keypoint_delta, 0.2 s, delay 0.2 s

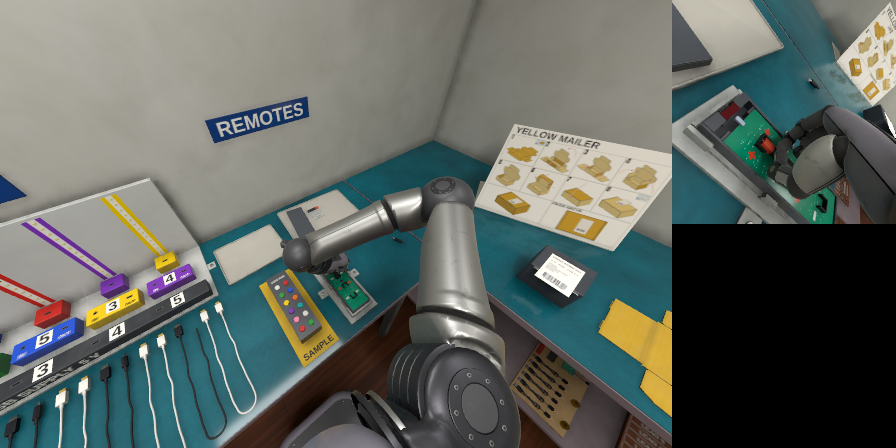R -6 557 339, 0 100 0, 81 0 59, 0, tips 14 34 89, 16 42 90, 6 37 59, -8 34 52. Base. Head -36 47. Camera 591, 0 73 69, 100 0 0

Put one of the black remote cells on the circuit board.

R500474501498500496505500502t507529473i507474472m500500497r500500497 B500500500
